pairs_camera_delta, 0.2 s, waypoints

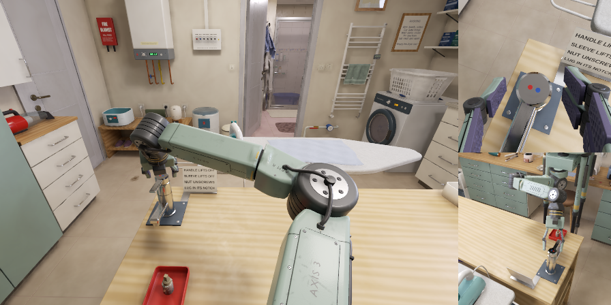R -220 62 682, -20 43 88, 94 -15 29, 66. Camera 547, 0 -89 -45

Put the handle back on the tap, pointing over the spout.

position x=+5 y=-20 z=-25
